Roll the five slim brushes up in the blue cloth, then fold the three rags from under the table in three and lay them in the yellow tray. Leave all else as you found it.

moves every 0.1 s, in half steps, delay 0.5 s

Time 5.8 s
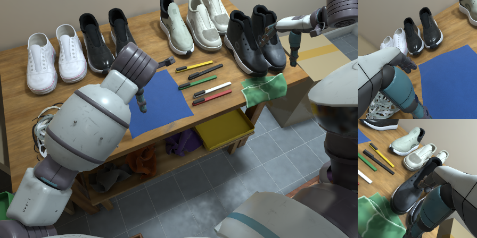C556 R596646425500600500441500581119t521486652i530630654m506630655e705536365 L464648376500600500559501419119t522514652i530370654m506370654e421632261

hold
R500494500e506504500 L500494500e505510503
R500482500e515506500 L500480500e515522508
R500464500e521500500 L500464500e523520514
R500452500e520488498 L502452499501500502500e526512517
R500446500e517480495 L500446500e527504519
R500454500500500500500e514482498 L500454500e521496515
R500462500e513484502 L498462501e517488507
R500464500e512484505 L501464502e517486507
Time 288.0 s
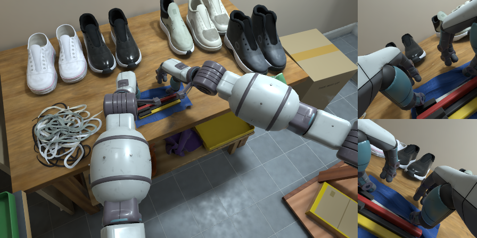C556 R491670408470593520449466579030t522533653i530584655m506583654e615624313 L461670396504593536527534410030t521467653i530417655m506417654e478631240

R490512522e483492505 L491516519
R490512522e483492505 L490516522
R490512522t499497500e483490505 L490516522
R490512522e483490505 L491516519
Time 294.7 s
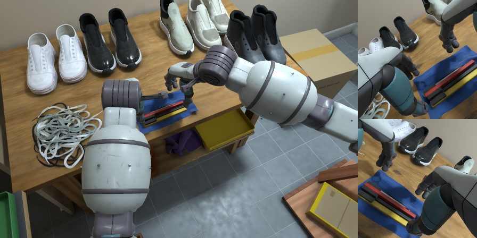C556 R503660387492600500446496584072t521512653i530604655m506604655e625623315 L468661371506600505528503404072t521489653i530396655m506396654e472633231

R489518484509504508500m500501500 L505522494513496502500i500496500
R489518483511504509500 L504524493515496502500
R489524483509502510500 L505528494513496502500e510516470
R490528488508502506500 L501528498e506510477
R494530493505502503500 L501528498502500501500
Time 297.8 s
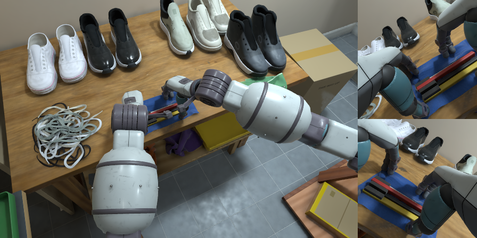C556 R500671384486599506449488585075t522509653i530605655m506605654e625629308 L469672370503599516532514406081t521493653i530392655m506392654e476638223

R494508508t500486499i500511500m501518499 L498512507t500515497i500491499m501481498
R496508507496500499500t501486497i500510499m501517498 L498510507495500497500t500516496i500492499m501482498
R495506506t501488496i500507499m501514498 L497508505t500510497m501489498
R495504506498500499500t501491496m500508498 L497506505496502499500i500499500m500496499
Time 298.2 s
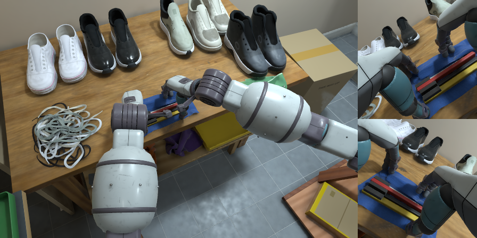C556 R500671384487599505450489586090t521503654i530613655m506615655e624628309 L468672370504599515532513406096t521500653i530383655m505383655e476638224

R495504506m500502500 L498504507496502499500t500501499m500501500
R496502507499500498500t500503502m500497500 L496504507t500499500m500505501
R496504507498500499500t500507503m500495501 L498506507495500497500t500496502m501506502
R496502507t499506503m500494501 L497506505m501507502
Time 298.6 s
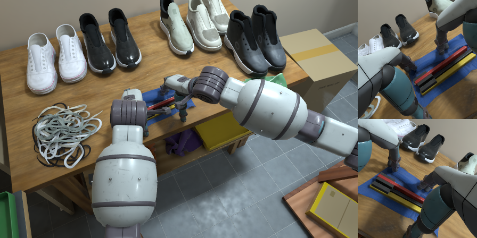C556 R499672386488599503450491586119t521488652i530626655m506635654e622628310 L468673372505599513532510406119t521514651i530371654m506363653e476637226

R498504507498500499500m500494501 L498504507t500496502m501506502
R497504505t500502501m500494501 L498504507498500499500t500496501m500505501
R495504506498498499500m500495501 L498504507496500499500m500504500
R496504507t500502501 L498504507t500496501
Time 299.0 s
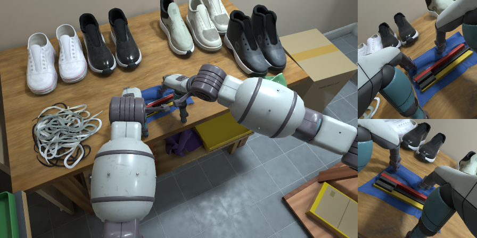C556 R498673387489599502450493586119t522480649i530630654m506641653e620627310 L467673373505599511531509405119t521519650i530370654m506360652e476636228

R496504507498500499500m500497501 L498504507498500499500
R497506505 L498504507498500499500
Rt499500500
Rt500499500i499501500 Lt500501500
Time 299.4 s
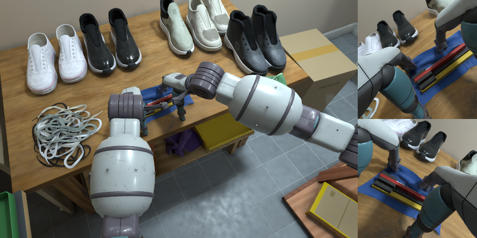C556 R497673388489599500450494586119t522485651i530630654m506633654e619626311 L467674374506599508532506405119t521516651i530370654m506368655e476635230

hold
hold
R498506501m500501500
Lt500501500
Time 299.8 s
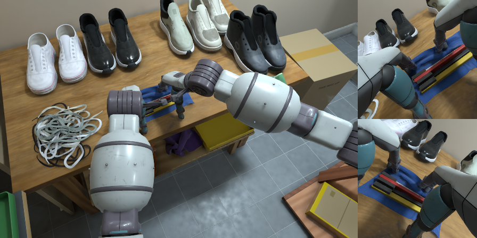C556 R497673389490599500449495586119t522487652i530629654m506629655e617625312 L467674375507600507532504405119t521513652i530370654m506370654e476634233

Lm500500501
Rm500501500
hold
hold
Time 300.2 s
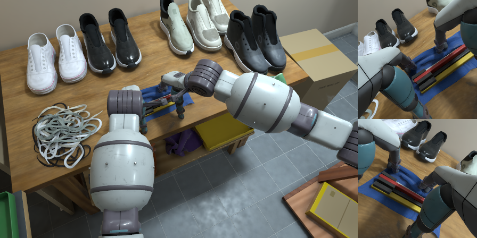C556 R497673389490599500449495586119t522487652i529628654m506629655e617625312 L467674375507600507532504405119t521513652i530370654m506370654e476634233

hold
hold
Rm500501500
hold
Lm500500499
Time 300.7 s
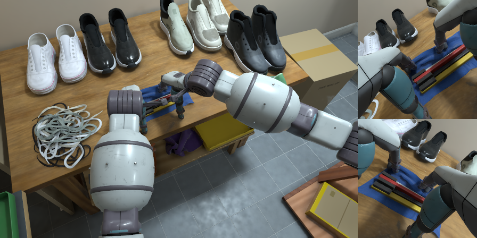C556 R496673389490599500449495586119t522486652i529628654m506630654e617625312 L467674375507600507532504405119t521514652i530370654m506370655e476634233

hold
Li499499499
hold
R500506500
hold
Rt499499499 Lm500500501
Li501501500
Lt501499500i501503501
Rt500500501 Li500502501
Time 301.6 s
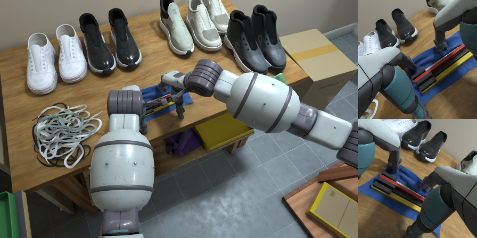C556 R496673389490599500449495586119t522486652i529628654m506630654e617625312 L467674375507600507532504405119t521514652i529370653m506370654e476634233

Li500500501
Lt500501500i500499500
Li500499500
hold
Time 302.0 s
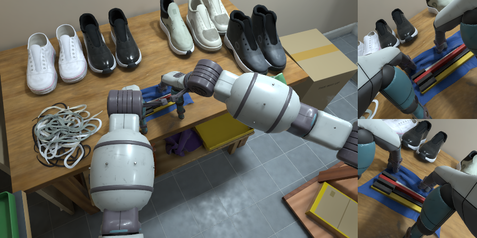C556 R496673389490599500449495586119t521486651i529628654m506631654e617625312 L467674375507600507532504405119t521514652i530371653m506370655e476634233

hold
Rm500500501
hold
hold
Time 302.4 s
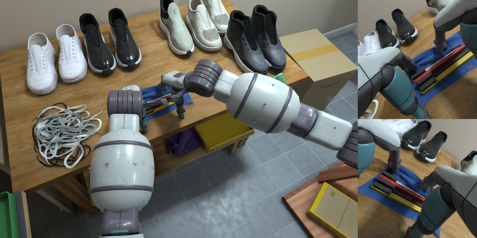C556 R496673389490599500449495586119t521486651i529628654m506631654e617625312 L467674375507600507532504405119t522514652i530371654m506370655e476634233

Rm501500500 Lt499499500
Li500499500
hold
hold
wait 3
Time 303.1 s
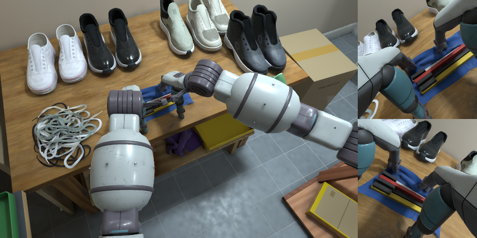C556 R496673389490599500449495586119t521486652i529628654m506630655e617625312 L467674375507600507532504405119t522514652i530371654m506370655e476634233

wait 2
Lt501500500m500500499
Rm500499500
hold
Lt500500499
Lt500500499
Lm500500501
Lt500500501
Rt501500500 Li500497499
Rm500500501 Lt500500501i500498500
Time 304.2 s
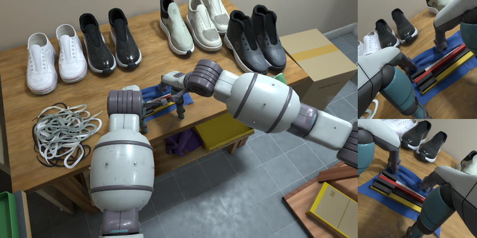C556 R496673389490599500449495586119t521486652i529628654m506630654e617625312 L467674375507600507532504405119t522514652i530372654m506370654e476634233

hold
hold
Lm501501500
R500500500t500510502i500497501m500496500e500492508 L500498500t500495501i500508501m500504500
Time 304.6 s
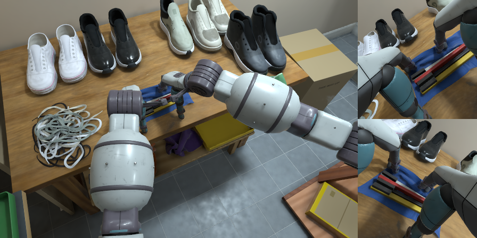C556 R496673389490599500449495586119t521486652i529628654m506630654e617625312 L467674375507600507532504405119t521514651i530372654m506369654e476634233

R500486500t499513502i500493501m500493500 L500486500t500492501i500511501m500507500
R499468502i500490500m500490500 L499468502t500489501i500513501m500510500
R499452502i501491499m500490500 L499452502t500490500i500507500m500510500
R505448511498500499500t500504500i501497499m500490500 L493448504498500499500t500495500i500505500m500505500
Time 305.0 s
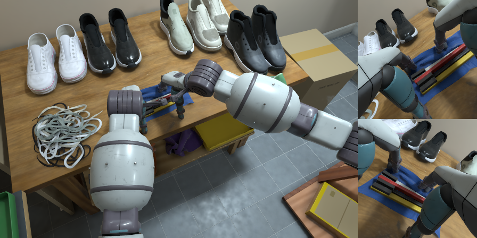C556 R496673389490599500449495586119t522486652i529628654m506630655e617625312 L467674375507600507532504405119t521514652i530370653m506369654e476634233

R514456525495500497500i500498500m500496500 L481458512t500495500m500505500
R520468540494500495500t500499500m500501500 L468466520495500497500i500502500m500501500
R521476548494500495500t500503500i500495500m500500499 L460474527493500498500t500493501i500505501m500502500
R521478550493500496500t500501500i500499500m500498500 L456478528491500498500t500499500i500500501m500503500
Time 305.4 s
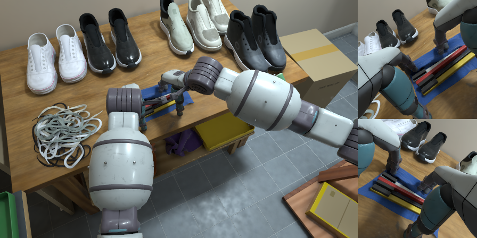C556 R496670390490600499449496586104t521498654i529620655m506623655e618624313 L466671375507600506532504405106t522505653i530382654m506376654e475634233

R523476549493500496500i500499500m500499500 L456478528491500497500i500499500
R521478542495500497500t500507500i500495500m500497500 L463478524
R515484531498500499500t500499500i500499500m500499500 L472484517496500499500
R510494518498500499500t500504500i500497500m500497500 L484494509
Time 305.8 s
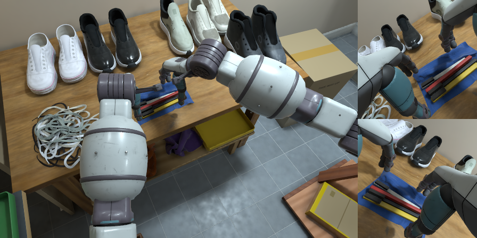C556 R499660394492600497449498586094t521501654i530615655m506616655e618620318 L463661377508600504532502405093t522498653i530386654m506383654e472629238

R503496510t500497500i500503500m500499500 L493496504
Rm499500500
Rm500501500
hold
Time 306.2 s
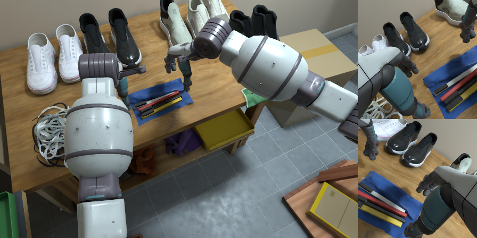C556 R504655404494600492449504586090t521503654i530612655m506615654e617614323 L454656383510600499532496405090t522497653i530387655m506386654e469621247

R499500496502498501500t500502500i500496500m500496500 L503500503502502499500t500496500i500504500m500504500
R495500491506496505500t500506500i500493500m500492500 L507502508504504501500t500493500i500507500m500507500
R491502484509494510500t500509500i500490500m500490500 L514502512508508500500t500490500i500510500m500510500
R489500476512490513500t500510500i500490500m500489500e531520486 L520502517513510500500t500489500i500511500m500510500
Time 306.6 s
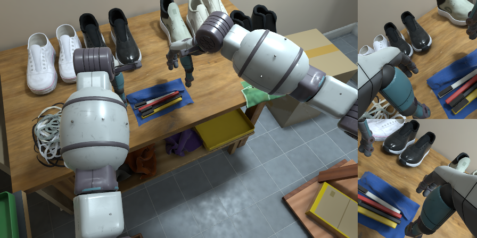C556 R505654406495599491449505586089t521503654i530612655m505613654e616612324 L452655384510599497532494405090t522497653i530387655m506386654e469619249

R488500472513488515500t500509500i500489500m500489500 L522502518515512500500t499489500i500511500m500511500
R488500472515488516500t500509500i500489500m500489500 L523502520515512500500t499490500i500511500m500511500
R486502473515488516500t500509500i500489500m500489500 L523502520515512502500t500491500i500511500m500511500
R486502473515488516500t500509500i500495500m500495500 L523504520513512502500t500491500i500511500m500511500
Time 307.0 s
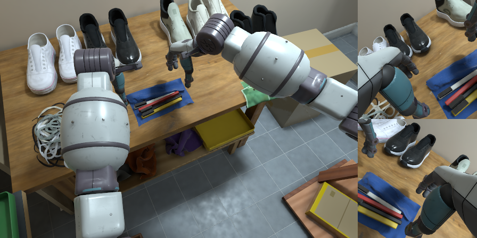C556 R504654405491600495447500585078t521508654i530606655m506606654e618614323 L454655386510600500529497404077t522491653i530394654m506393654e469620249

R486502473515486516500t500509500i500495500m500495500 L523504522513512500500t500491500i500511500m500511500
R488502472515486516500t500500499i500498500m500499500 L523502522515512500500t500491500i500505500m500505500
R488502472513488517500t500504499i500493499m500496499 L525504520515512500500t500496500i500505500m500505500
R486502473513488517500t500502500i500498500m500498500 L523504520515512500500t500496500i500502500
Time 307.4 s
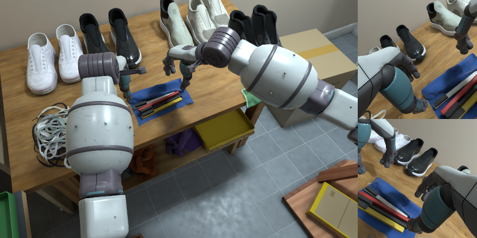C556 R501654400482598504441486580056t521518654i530594655m506594654e624618320 L458655390510599509521506403053t521479653i530406655m506405654e470621248

R486502475515488516500t500504500m500498500 L521502523515512500500t500499500i500501500m500501500
R488504474515488516500t500501500i500501500m500501500 L521502523515512502500t500494499i500504499m500502499
R488506474515488516500t500506499i500496499m500498499 L520504519515512502500t500498500i500501500m500501500
R489508478513488517500t500501500i501500500m500499500 L520506517515512500500t500496499i500502500
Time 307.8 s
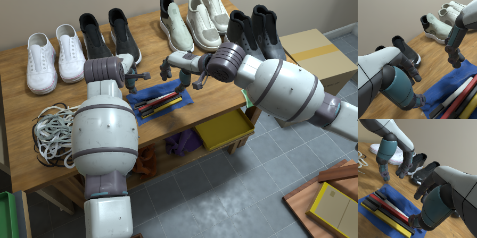C556 R497654394469594514436469570042t521525653i530587654m506588654e631624314 L463656396510598518511517402031t521468653i530417655m506416654e473623248

R487512479513488515500t500502500i500499500m500500501 L517508516515512500500t500501500i500498500
R488518481512488513500t500506499i500497500m500498500 L517510516515512500500i500499500
R491532484509492510500t500500501i500501500m500500501 L514522512510508499500
R495550489t500498500m500501500 L512536511
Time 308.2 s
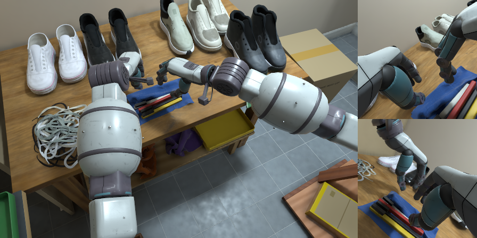C556 R494654390459589520435456561037t522528653i530586654m506587654e634627310 L468656400511596527503527404025t522465653i530421654m506419654e474624248

R496558493m500501500 L506540507
R497548497 L503532503
R500526500 L500518500
R500510500
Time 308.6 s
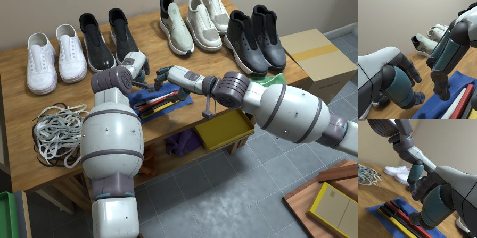C556 R491656386448582525435444551030t522533652i530582654m506585654e637629307 L472658404514593535495536407025t522465653i530420654m506419654e475624249

L499504498
hold
hold
R502506499 L500506500
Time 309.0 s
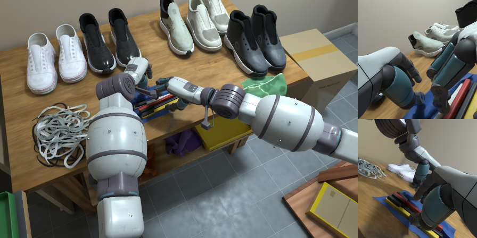C556 R490667384447581525435442550035t521530653i530585654m506586654e636632304 L473665405515592536495537407025t522465653i530419654m506419654e477625250

R502512499 L499510502
R501514498 L499512502
R499512498 L499508502
L500506500
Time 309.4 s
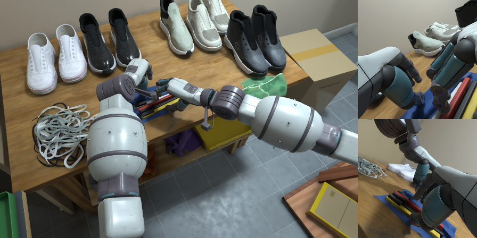C556 R490667385447581525435442550035t521530653i530585654m506586654e636632304 L473666405514592536495537407025t522465653i530419654m506419654e477625250

R500506500t500499501 L500504500
hold
Rt499497501
Rt499496501 Lt500500501
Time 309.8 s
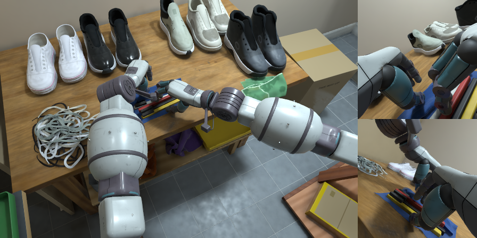C556 R490669384447581525435442550035t522531653i530585654m506586654e636632303 L473667405514592536495537407025t522465653i530419654m506419654e478625250

L501504502
Rt499495501 L501506502
hold
Rt499494501
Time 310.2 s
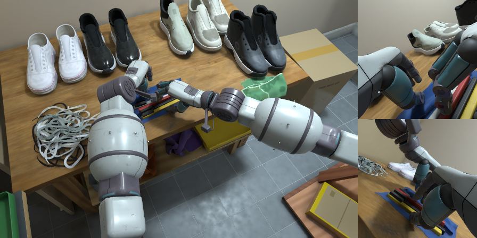C556 R490669384447581525435443550032t522533653i530585654m506586654e636632303 L473668405514592536495537407025t522465653i530419654m506419654e478625250

hold
Rt499494501 L498500501
Rt499493501 Lt500500499
hold
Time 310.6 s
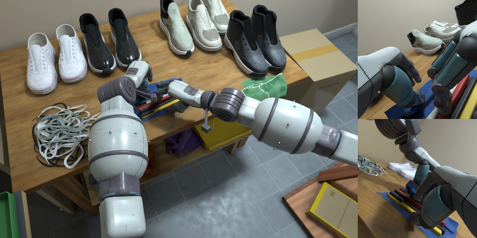C556 R490669384447581525435443550033t522533653i530585654m506586654e636632303 L473669405514592536495537407025t522465654i530419654m506419654e478625250

hold
Rt499493501 L500502500
Rt499492501 L500504500
hold
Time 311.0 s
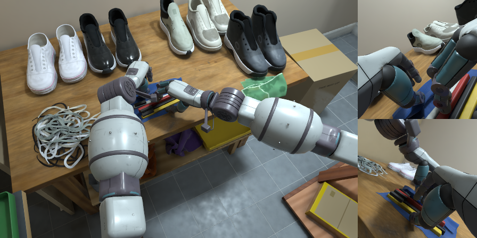C556 R490669384447581525435443550033t522532653i530585654m506586654e636632303 L473669405514592536495537407025t522465653i530419654m506419654e478625250

hold
hold
Rt499492501
Rt498491501
L501504502
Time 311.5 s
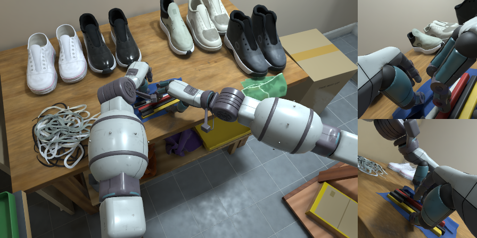C556 R490669384447581525435443550034t522532653i530585654m506586654e636632303 L473669405514592536495537407025t522465653i530419654m506419654e478625250

L501506502
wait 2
Rt499491501
hold
Rt498490501
L498504501
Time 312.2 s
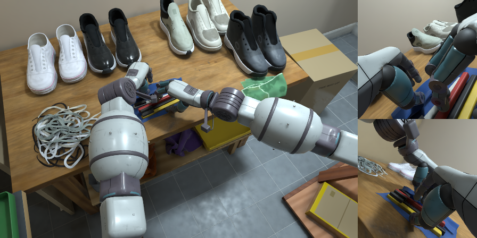C556 R490669384447581525435442550034t521531653i530585654m506586654e635632303 L473670405514592536495537407025t522465653i530419654m506419654e478625250

L498506501
hold
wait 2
Lt500500501
L499500502502502501500t500505501i500496500m500496500
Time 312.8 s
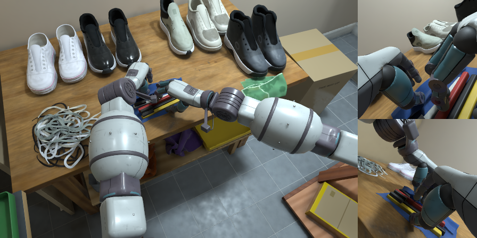C556 R490669384447581525435442550035t521531653i530585654m506586654e635632303 L473670405514592536495537407025t522465653i530419654m506419654e478625250

L497500505506502500500t500507500i500495500m500495500
Rt499490501 L497500509508502500500
L495500510510502499500t499505500
L495498510510502499500
L497500509510502499500
Rt498490501 L497500509508502500500t499500500
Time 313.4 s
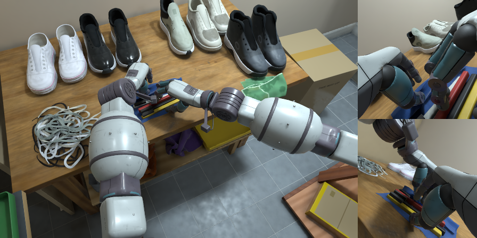C556 R490669384447581525435442550035t521531653i530585654m506586654e635632303 L472670406514592537494538408029t522467654i530418654m506417654e478625250

L495500510508502500500
L495500510510502499500t499499500
L495500510510500499500t500498500
L496500507508500500500
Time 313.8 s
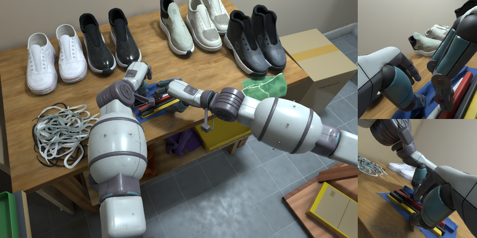C556 R490669384447581525435442550035t521530653i530585654m506586654e635632303 L472670408516589543493544411038t521473653i530415654m506414654e479625251

Rt499489501 L497500505t500498500
hold
hold
Lt499499500
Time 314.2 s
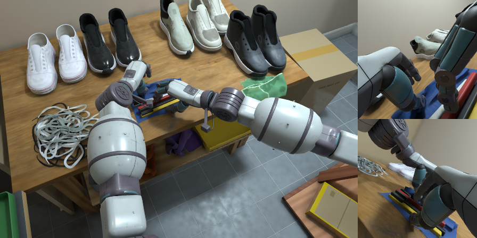C556 R490669384447581525435442550035t521530653i530585654m506586654e635632303 L471669410517586549492550414037t521472653i530415654m506414654e479625252

hold
hold
L499500504
L498498509
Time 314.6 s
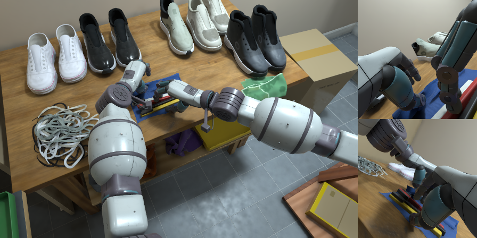C556 R490669384447581525435442550035t521530653i530585654m506586654e635632303 L470669411517584551492553415035t522470653i530415654m506414654e480625252

L499496511
Rt498490501 L499496511
L497496511
L497498511t500501499
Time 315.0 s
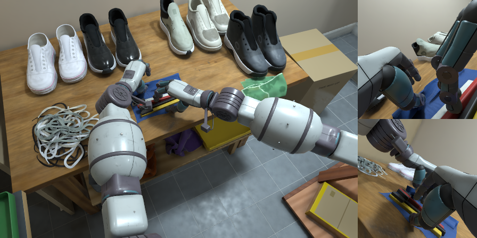C556 R490669384447581525435442550035t521530653i530585654m506586654e635632303 L470669411517584551492553415034t521469653i530415654m506414654e480625252

L499502511t500501500
L499502511
L498500513
L496500514
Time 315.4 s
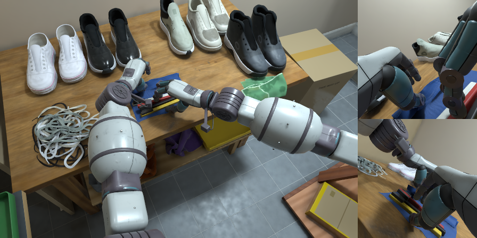C556 R490669384447581525435442550035t521530653i530585654m506586654e635632303 L470668412517584551492553415034t521469653i530415654m506414654e480624254

Lt500499500
hold
hold
Lt500499500
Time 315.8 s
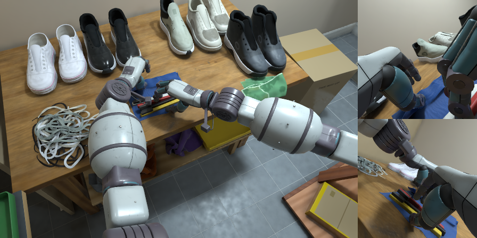C556 R490669384447581525435442550035t521530653i530585654m506586654e635632303 L470668415517584551492553415036t521471653i530415654m506414654e481621257

hold
Lt499499500
hold
R505508494t499491501 L499504502
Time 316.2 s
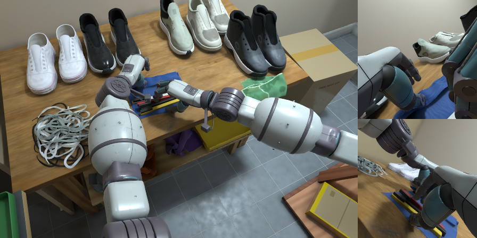C556 R490669384447581525435442550035t521530653i530585654m506586654e635632303 L469667416517585551492552415035t522470653i530415654m506414654e481620258

R508508491 L499504504
R509508489
R509508489
R511510486 L501504502
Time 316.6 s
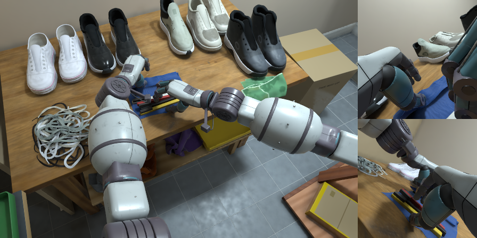C556 R490669384447581525435442550035t521530653i530585654m506586654e635632303 L469667416517585551492552415035t522470653i530415654m506414654e481620258

R512508484t501491501 Lt498499499
R510508484 L499506502
R509508487t501491501
L500502500
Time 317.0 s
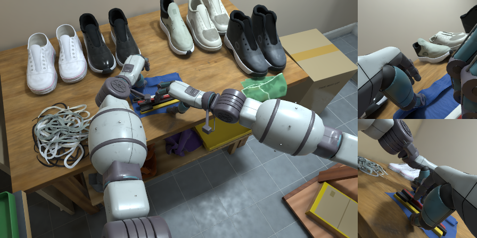C556 R491669383447581525435442550035t520530653i530585654m506586654e636633302 L469668416517585551492552415035t522470653i530415654m506414654e481620259

Rt501491501
Lt499501501
Lt500501501
Rt501492501
